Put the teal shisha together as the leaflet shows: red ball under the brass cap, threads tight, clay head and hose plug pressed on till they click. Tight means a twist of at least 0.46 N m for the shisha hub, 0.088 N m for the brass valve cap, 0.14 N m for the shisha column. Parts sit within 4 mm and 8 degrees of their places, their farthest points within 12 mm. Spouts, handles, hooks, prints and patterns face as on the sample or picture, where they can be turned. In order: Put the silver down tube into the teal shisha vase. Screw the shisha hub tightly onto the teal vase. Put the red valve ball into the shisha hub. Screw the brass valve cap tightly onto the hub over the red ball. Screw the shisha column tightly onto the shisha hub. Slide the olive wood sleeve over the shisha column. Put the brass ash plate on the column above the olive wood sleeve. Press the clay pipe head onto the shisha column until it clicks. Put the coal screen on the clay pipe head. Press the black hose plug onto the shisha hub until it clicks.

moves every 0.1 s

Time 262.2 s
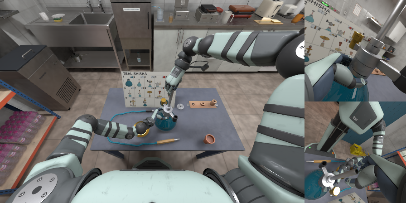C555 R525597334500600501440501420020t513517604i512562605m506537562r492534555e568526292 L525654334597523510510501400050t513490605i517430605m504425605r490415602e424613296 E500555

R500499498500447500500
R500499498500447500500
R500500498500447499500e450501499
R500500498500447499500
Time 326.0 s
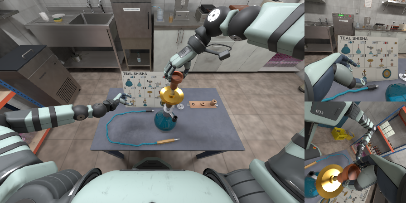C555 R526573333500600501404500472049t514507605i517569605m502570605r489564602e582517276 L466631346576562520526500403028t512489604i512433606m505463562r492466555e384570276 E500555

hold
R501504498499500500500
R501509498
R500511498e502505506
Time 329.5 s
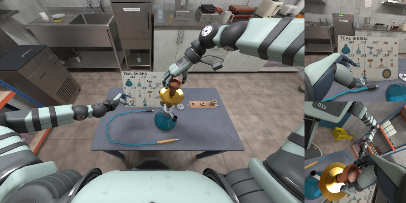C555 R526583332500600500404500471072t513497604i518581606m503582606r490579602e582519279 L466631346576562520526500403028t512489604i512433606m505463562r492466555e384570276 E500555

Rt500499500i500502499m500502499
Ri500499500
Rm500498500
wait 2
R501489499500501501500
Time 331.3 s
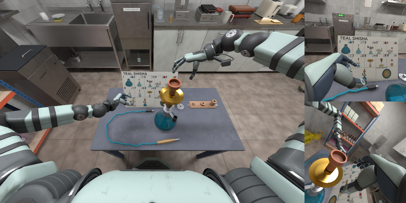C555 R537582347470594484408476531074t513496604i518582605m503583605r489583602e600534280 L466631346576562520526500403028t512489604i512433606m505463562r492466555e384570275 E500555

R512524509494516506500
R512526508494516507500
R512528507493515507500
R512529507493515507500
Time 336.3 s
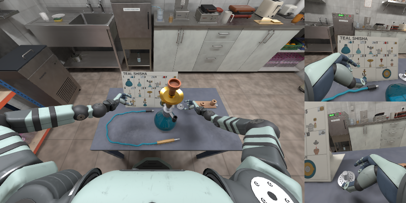C555 R567676365421555526531500595038t513505604i513574606m505537563r492534556e606599285 L466631346576562520526500403028t512489604i512433606m505463562r492466555e384570276 E500555

R492504502t500505500i500492500
R493504501t500503500i500496500
R494504501t500503500i500496500
R494503501t500503500i500496500
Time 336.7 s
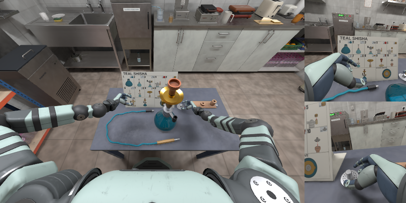C555 R564678366421555526531500595028t512511604i513568606m505537563r492534556e604601286 L466631346576562520526500403028t512489604i512433606m505463562r492466555e384570276 E500555

R494502501t501509499i501489499m500500499r500500499
R495503501500500499500t500499500i500499500r499500500e497505500
R497502500t500499500
Ri499504500
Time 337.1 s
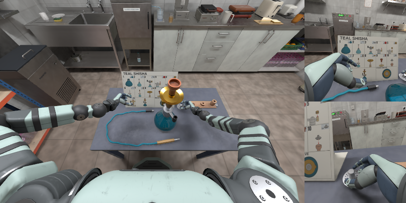C555 R562680366421556526531500595023t513514604i513564605m505537562r491534556e603603286 L466631346576562520526500403028t512489604i512433606m505463562r492466555e384570275 E500555

Rm500500501
Rr501500500
Rt500502500i500498500
Rt500505500i500495500
hold
Rt500504500i500495500
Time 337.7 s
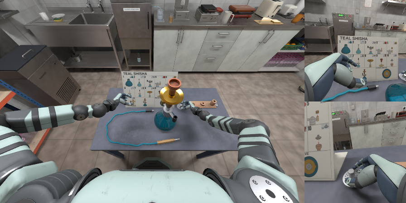C555 R562680366421556526531500595018t513518604i513561605m505536563r492534556e603602286 L466631346576562520526500403028t512489604i512433606m505463562r492466555e384570275 E500555

Rt500504500i500495500
Rt500504500i500495500
Rt500504500i500495500
Rt500504500i500495500
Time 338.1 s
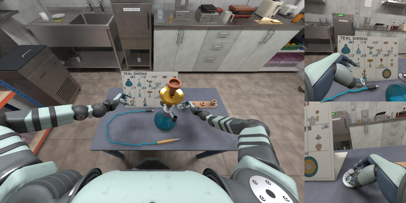C555 R562680366421556526531500595011t513522604i513555605m505536563r492534556e603602286 L466631346576562520526500403028t512489604i512433606m505463562r492466555e384570275 E500555

Rt500504500i500495500
Rt500504500i501495500
Rt500502500
Rt500505498i501494498m500500499r500500499
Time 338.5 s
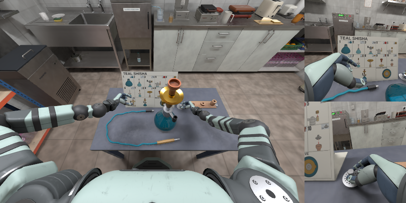C555 R562680366421556526531500595007t513524605i513552606m505537563r492534556e603602286 L466631346576562520526500403028t512489604i512433606m505463562r492466555e384570275 E500555

Rt500510497i501490496m500500497r500500498
Rt501514496i502486495r500500497
R500497499t501514496m500500497
R500488499t501515496m500500497r500500498
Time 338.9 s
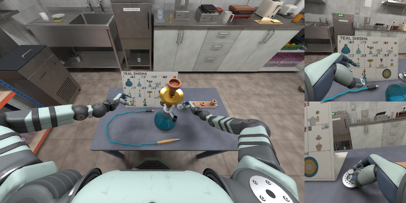C555 R561679366421556526531500595006t513525604i513550605m505537559r492534553e603602286 L466631346576562520526500403028t512489604i512433606m505463562r492466555e384570275 E500555

R500477499r500500498
R499468497m500500497r500500498
R498462496500499500500
R498455493500498500500t502514496m500500497r500500498
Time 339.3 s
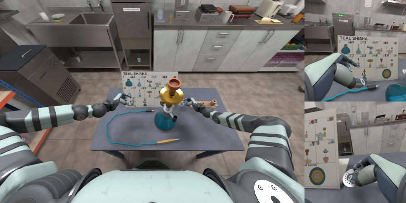C555 R561664365421556525530500595006t513525604i513551605m505537556r492534551e609592284 L466631346576562520526500403028t512489604i512433606m505463562r492466555e384570275 E500555

R497449489500497500500
R496447487500497500500
R496446487500497500500m500501498r500501498
R495447487500497500500e516478475
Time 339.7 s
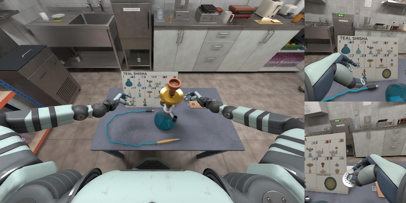C555 R560642360420556523527500596006t513525604i513551605m505537554r492534548e618577276 L466631346576562520526500403028t512489604i512433606m505463562r492466555e384570276 E500555

R495447488500497500500
R495447488500496500500
R494447488500496500500r499501499
R493448488500496500500
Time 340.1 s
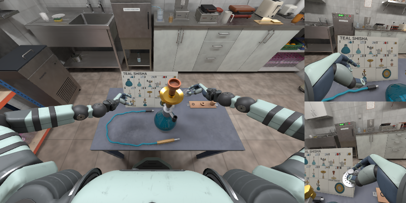C555 R557619356419556519522500597006t513525604i513551605m505538553r491535547e623570264 L466631346576562520526500403028t512489604i512433606m505463562r492466555e384570276 E500555

R492447488500496500500
R491447488500496500500
R490448488500495500500
R488449488500495500500
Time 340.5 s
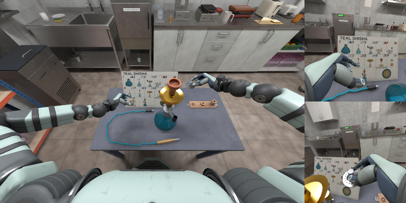C555 R553596351418556513516500599006t513525604i513551605m505538553r491536547e625565258 L466631346576562520526500403028t512489604i512433606m505463562r492466555e384570276 E500555

R486450488500495500500
R482451487500495500500
R478452485500495500500
R473457482500494499500
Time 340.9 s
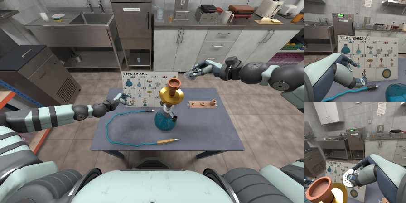C555 R545575345417556507508500600006t513525604i513551605m505538553r491536547e623558258 L466631346576562520526500403028t512489604i512433606m505463562r492466555e384570276 E500555

R468464479500493500500e492482509
R462479477500493500500e492486511
R461493477500494500500
R471505483500496500500t503514495
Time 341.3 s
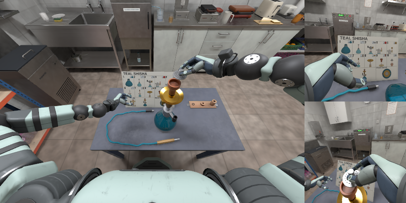C555 R529568335417556499499500600006t513525604i513551605m505538553r491536547e620551262 L466631346576562520526500403028t512489604i512433606m505463562r492466555e384570276 E500555

R484512490
R494510495500499501500
hold
R501500499
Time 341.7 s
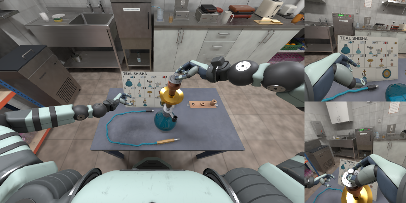C555 R526571334417556498498500600006t514526604i513551605m505538553r491536547e620551263 L466631346576562520526500403028t512489604i512433606m505463562r492466555e384570276 E500555

hold
R500500499
R501503500502500499500
R501507500503500498500
R501509500t500513496
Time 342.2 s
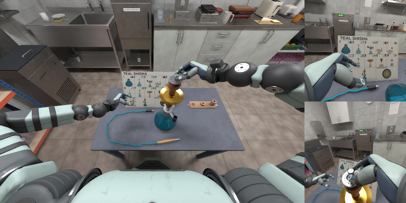C555 R526573334418557499498498600006t515526604i513551605m505538553r491536547e620552263 L466631346576562520526500403028t512489604i512433606m505463562r492466555e384570276 E500555

R500508499501500499500
R500507499
R500507498
hold
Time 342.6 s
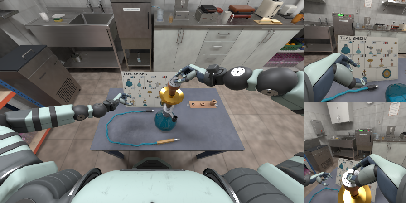C555 R527577334418558500498497600006t514526604i513551605m505538553r491536547e620553263 L466631346576562520526500403028t512489604i512433606m505463562r492466555e384570276 E500555

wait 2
Rt501507498i501493498
Rt500501500i500499500
R500500499t500499500i500501500
hold
Rt500499500i500501500
hold
Rt500495500i500505500
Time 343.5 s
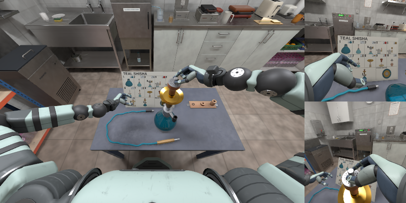C555 R527577334418558500498497600010t514523604i513553606m505538553r491536547e620553264 L466631346576562520526500403028t512489604i512433606m505463562r492466555e384570276 E500555

Rt499492500i499509500m500501503r500499504
R500499499t499494500i499507500m500499505
Rt499498500m500500505r501499505
Rm500500505r501499505
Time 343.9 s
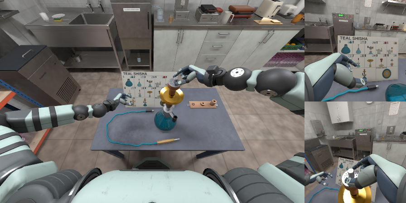C555 R527577334418558500498497600020t513517604i513561606m505538558r492534552e620553264 L466631346576562520526500403028t512489604i512433606m505463562r492466555e384570276 E500555

Rm500499504
Rm500499503r500500503
Rm500499502
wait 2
R508491499
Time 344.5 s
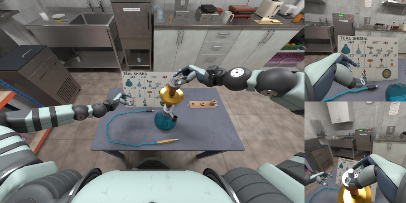C555 R527577334418558500498497600019t513517604i513561606m505536562r492534555e620553264 L466631346576562520526500403028t512489604i512433606m505463562r492466555e384570276 E500555

R516482499
R521476498499501498500
R522475498498503495500
R518481499496506491500
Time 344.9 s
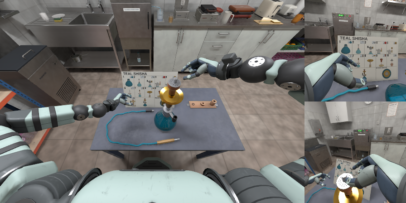C555 R535568334420560501500499600019t513517604i513561606m505536562r492534555e621552259 L466631346576562520526500403028t512489604i512433606m505463562r492466555e384570276 E500555

R513488500494508487500
R509493500493510485500
R508496500494512485500
R509497500496513486500
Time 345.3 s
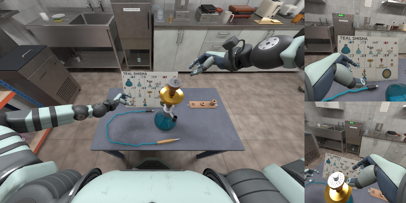C555 R540565335434575505515507599019t513517604i513561606m505536562r492534555e616540260 L466631346576562520526500403028t512489604i512433606m505463562r492466555e384570276 E500555

R511497499498513487500
R513497499499514487500
R515497500499514487500
R516498501500514488500
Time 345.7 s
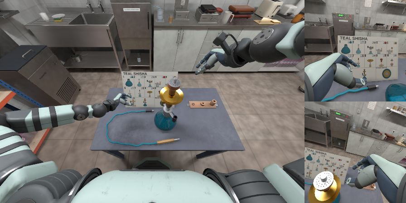C555 R546564335452587515536504593019t513517604i513561606m505536562r492534555e608530261 L466631346576562520526500403028t512489604i512433606m505463562r492466555e384570276 E500555

R516499501501512491500
R510499499501507495500
hold
R501500499500501499500
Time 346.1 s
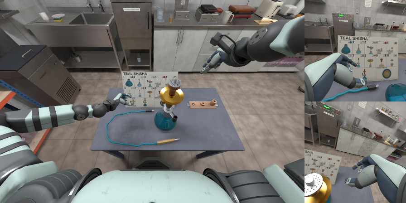C555 R551564336462590520547500588019t513517604i513561606m505536562r492534555e605526260 L466631346576562520526500403028t512489604i512433606m505463562r492466555e384570276 E500555

hold
hold
B499501500
B494506500
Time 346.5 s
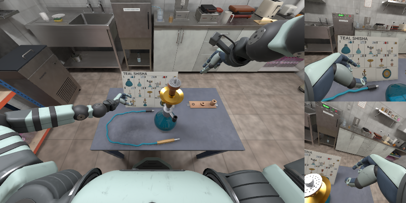C555 R551564336463591521548500588019t513517604i513561606m505536562r492534555e605525261 L466631346576562520526500403028t512489604i512433606m505463562r492466555e384570276 E500555

B484514500
B472524499
B463531499
B458537499
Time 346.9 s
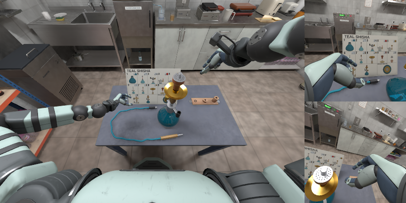C555 R551564335462590520547500588019t513517604i513561606m505536562r492534555e604525259 L465631345576562520526500403028t512489604i512433606m505463562r492466555e382570274 E500555

B456538500
B459536499
B465530499
B474523499
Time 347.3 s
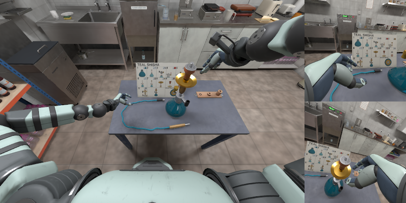C555 R551564337463591521547499588019t513517604i513561606m505536562r492534555e606525262 L466631347576561521526500403028t512489604i512433606m505463562r492466555e385570277 E500555

B485513500
hold
hold
hold
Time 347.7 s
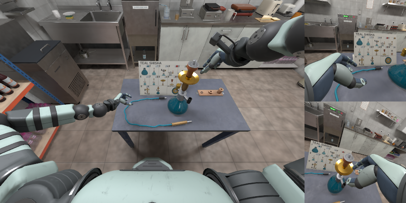C555 R552564337463591521547499588019t513517604i513561606m505536562r492534555e606526261 L466631347576562520526500403028t512489604i512433606m505463562r492466555e385570277 E500555

hold
hold
hold
hold
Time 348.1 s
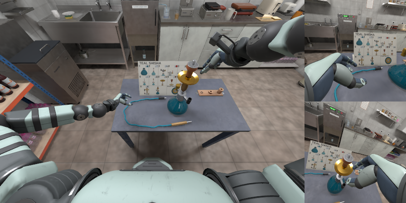C555 R551564336463590521547499588019t513517604i513561606m505536562r492534555e605525261 L466631346576562521526500403028t512489604i512433606m505463562r492466555e384570276 E500555

hold
hold
hold
E495500
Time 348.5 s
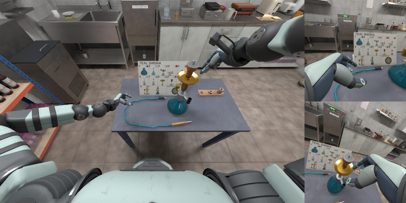C555 R551564336463591520547500588019t513517604i513561606m505536562r492534555e605525261 L466631346576562520526500403028t512489604i512433606m505463562r492466555e384570276 E500555

E475500
E448500
E428500
E431500
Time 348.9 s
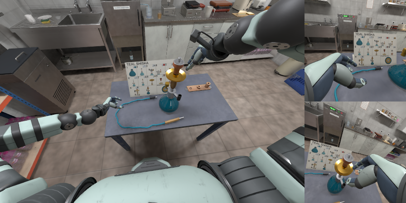C555 R533564343460591514532500595019t513517604i513561606m505536562r492534555e599525278 L447631338571562533542500409028t512489604i512433606m505463562r492466555e379570255 E490555

E453500
hold
hold
hold
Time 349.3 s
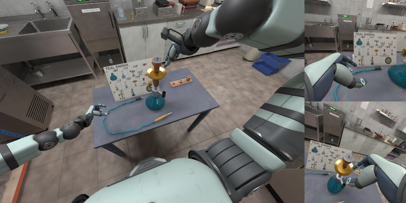C555 R515564347458591507516500599019t513517604i513561606m505536562r492534555e590525293 L431631328565562544556500417028t512489604i512433606m505463562r492466555e377570235 E481555

hold
hold
hold
R493507499500499499500 L510504500499500501500
R484515500500497498500 L520510502499500502500
